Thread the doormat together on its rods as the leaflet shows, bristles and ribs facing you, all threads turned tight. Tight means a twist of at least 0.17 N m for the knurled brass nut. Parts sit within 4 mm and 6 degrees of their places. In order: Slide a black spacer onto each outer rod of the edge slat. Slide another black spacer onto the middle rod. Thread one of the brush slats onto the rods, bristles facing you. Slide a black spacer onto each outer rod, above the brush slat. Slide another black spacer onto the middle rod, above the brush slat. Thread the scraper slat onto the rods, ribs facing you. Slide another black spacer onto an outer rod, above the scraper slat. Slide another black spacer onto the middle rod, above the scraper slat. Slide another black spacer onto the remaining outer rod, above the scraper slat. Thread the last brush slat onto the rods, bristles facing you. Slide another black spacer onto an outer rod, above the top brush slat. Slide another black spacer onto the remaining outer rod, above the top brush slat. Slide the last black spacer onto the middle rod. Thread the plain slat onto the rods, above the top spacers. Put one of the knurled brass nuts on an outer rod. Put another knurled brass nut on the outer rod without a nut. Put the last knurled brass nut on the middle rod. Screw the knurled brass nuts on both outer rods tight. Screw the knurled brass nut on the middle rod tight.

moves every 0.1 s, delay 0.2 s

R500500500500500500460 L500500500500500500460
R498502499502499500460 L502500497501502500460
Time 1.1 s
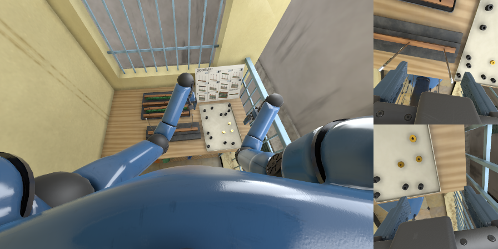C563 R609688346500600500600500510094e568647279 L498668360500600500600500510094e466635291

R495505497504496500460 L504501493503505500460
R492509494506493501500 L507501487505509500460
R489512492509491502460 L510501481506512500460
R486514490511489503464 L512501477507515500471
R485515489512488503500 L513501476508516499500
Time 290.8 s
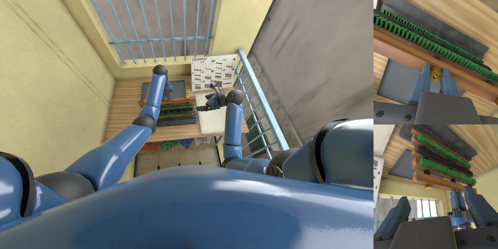C564 R522660365445573540442501419094e552651269 L463679387500600500402500480021e453624307

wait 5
L500497499
hold
hold
L500497499500500500510
hold
hold
hold
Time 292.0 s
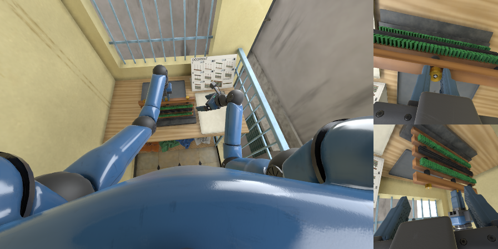C564 R522660365445573540442501419094e552651269 L463679386500600500401500490021e453624307

L500498499
hold
L499501500500496500500
L499501500500477500500
L500500499500456500500
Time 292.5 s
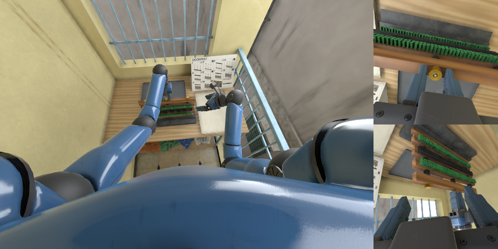C563 R522660365445573540442501419094e552651269 L463678387500600500401500489031e453624308

L500499499500447500500
L500499499500446500500
L500500500500446500500
L500500500500446500500
L500500500500445500500
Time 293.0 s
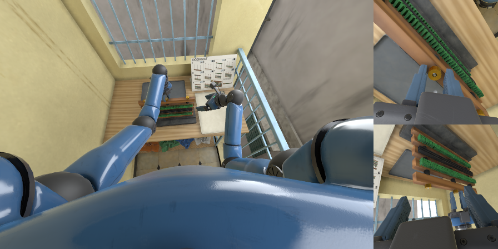C563 R522660365445573540442501419094e552651269 L463678387500600500443500418031e453624308

L500500500500445500500
L500500500500446500500
L500499499500446500500
L500499499500445500500
L500500500500445500500
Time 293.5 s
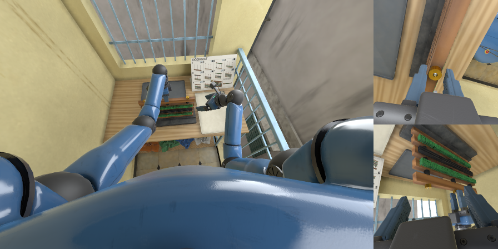C563 R522660365445573540442501419094e552651269 L463678387500600500542500409031e453623308

L500500500500446500500
L500499500500446500500
L500499500500445500500
L500500500500445500500
L500500499500446500500
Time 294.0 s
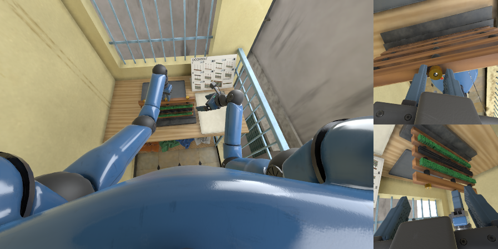C563 R522660365445573540442501419094e552651269 L463678387500600500600500490031e453623308

L500499499501446500500
L500499500501446500500
L500500500500445500500
L500500500500445500500
L500500500500445500500
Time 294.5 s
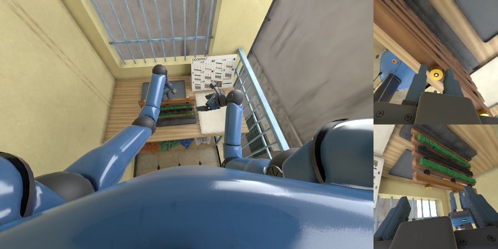C563 R522660365445573540442501419094e552651269 L463678387500600500559500581031e453624308

L500500500500446500500
L500499500500446500500
L500499499501446500500
L500500499501445500500
L500500499500445500500
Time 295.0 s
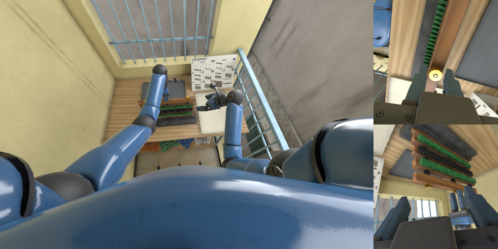C563 R522660365445573540442501419094e552651269 L463678387500600500460500592031e453624307

L500499500500449500500
L500499500500469500500
L500500500500490500500
hold
L500500500500500500469
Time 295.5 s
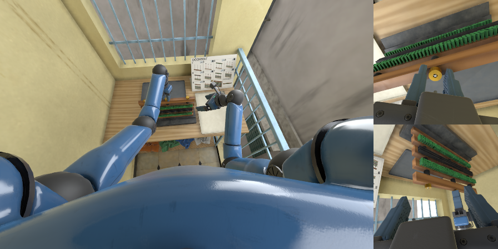C563 R522660365445573540442501419094e552651269 L463678387500600500407500535031e453624307

hold
hold
hold
hold
hold
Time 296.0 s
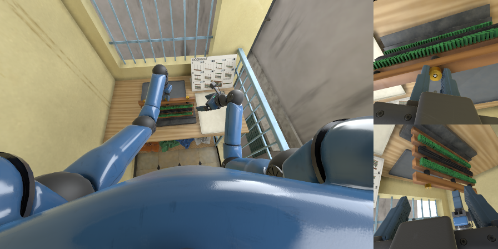C563 R522660365445573540442501419094e552651269 L463678387500600500406500535020e453624308

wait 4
L500501500
hold
hold
L500501500500523500500
L500501500500546500500
L500501500500553500500
L500501500500554500500
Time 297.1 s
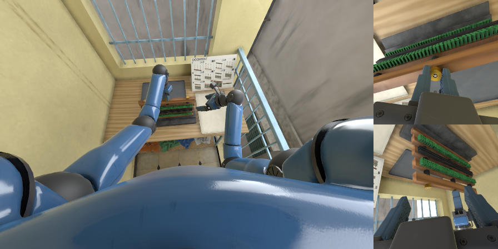C563 R522660365445573540442501419094e552651269 L463678387500600500417500556020e453624308

L500501500500555500500
L500501500500554500500
L501501500500554500500
L501501499500555500500
L501501499500555500500
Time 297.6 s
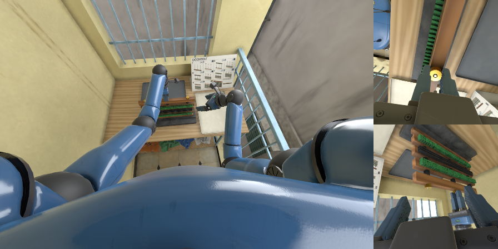C563 R522660365445573540442501419094e552651269 L463678387500600501504499600020e453624308

L500501499499554500500
L500501500499554500500
L500501500500554500500
L500501500500554500500
L500501499500554500500
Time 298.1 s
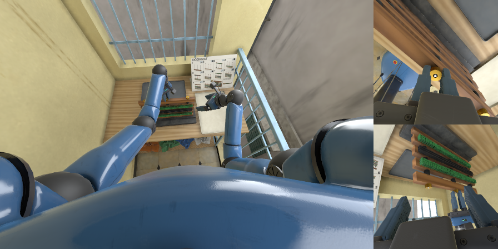C563 R522660365445573540442501419094e552651269 L463678387500600500588500548020e452624308

L500501499500554500500
L500501499500554500500
L499501500500554500500
L499501500500554500500
L499500500500554500500
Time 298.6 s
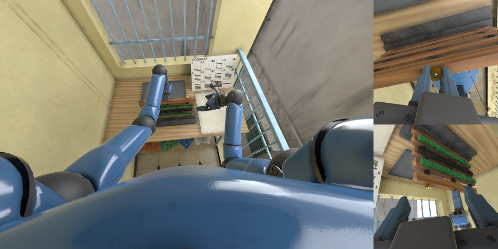C563 R522660365445573540442501419094e552651269 L463679387500600500586500449020e452624308

L499500499500554501500
L499500499500554501500
L499500500500553500500
L499500500500545500500
L499500500500538500500
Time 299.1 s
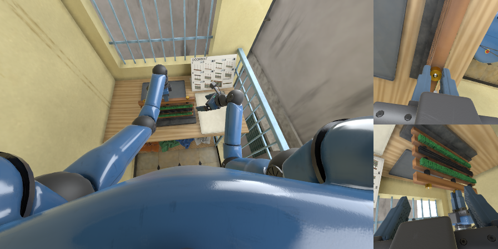C563 R522660365445573540442501419094e552651269 L463679387500600500501500400020e452623308

L499500500500536500500
L499500499500536500500
L500500499500535500500
L500500500500535500500
L500500500500535500500
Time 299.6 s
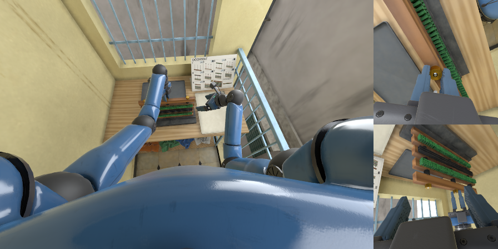C563 R522660365445573540442501419094e552651269 L463679387500600500436500423021e453623308

L500500500500535500500
L500500499500534500500
L500500499500533500500
L500500500500521500500
hold
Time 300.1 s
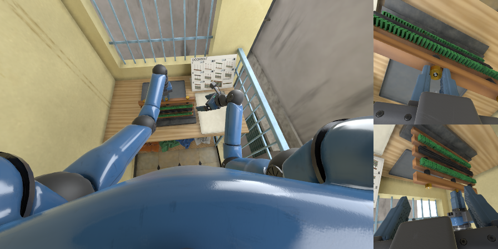C563 R522660365445573540442501419094e552651269 L463679387500600500403500477021e453623308

hold
L500500499500501500513
hold
hold
hold
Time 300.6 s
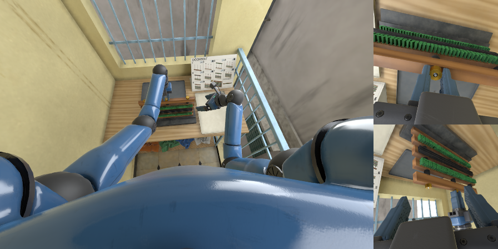C563 R522660365445573540442501419094e552651269 L463679387500600500401500489022e453623308

hold
hold
L500489500
L499478499501500500500
L495472494506497501500
L490472486510495501540
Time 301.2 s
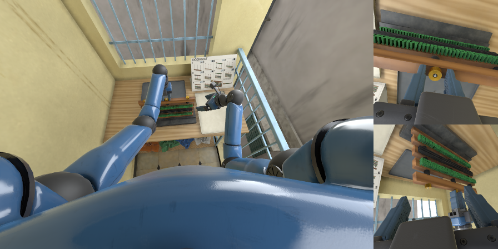C564 R522660365445573540442501419094e552651269 L463675387500600500401500490034e453624307

L486478480513493502540
L484485478516492503540
L483490476517492504540
L483493477516492504540
L483495477516491505540
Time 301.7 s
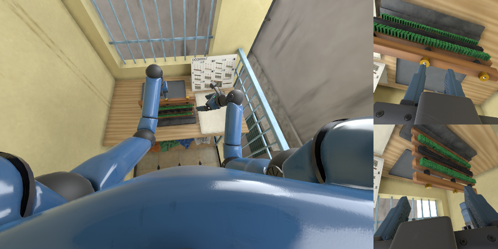C563 R522660365445573540442501419094e552651269 L457664378495597523402500479039e450639289

L483495477516491505533
L483495477516492506500
L483496477516492506500
L484496479514493506500
L487496482511494505500
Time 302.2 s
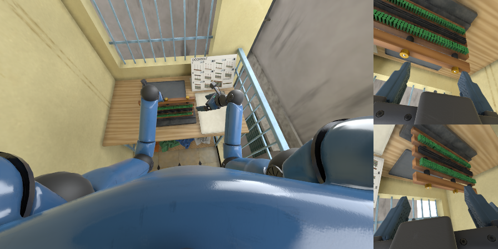C564 R522660365445573540442500419094e552651269 L447661365480585550407500463094e448650264

L491498487508495504500
L494499492506497503500
L497499496
L499500499
hold
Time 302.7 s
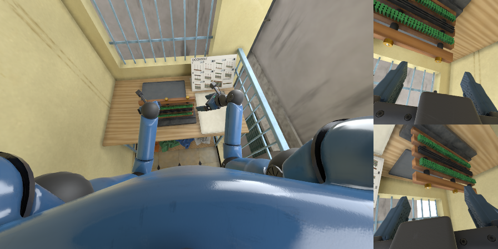C563 R522660365445573540442501419094e552651269 L442659358470573561410500455094e446652252

hold
hold
hold
hold
hold
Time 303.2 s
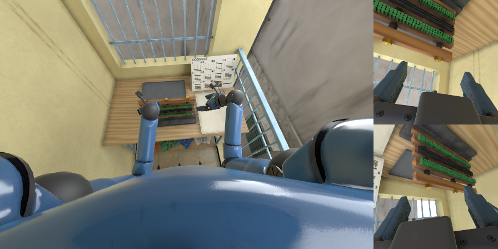C563 R522660365445573540442501419094e552651269 L442659358470573561411500455094e446652252

hold
hold
hold
hold
hold
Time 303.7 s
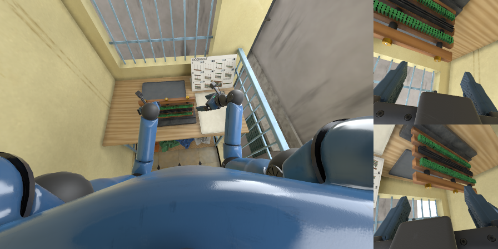C563 R522660365445573540442501419094e552651269 L442659358470573561411500455094e446652252

done
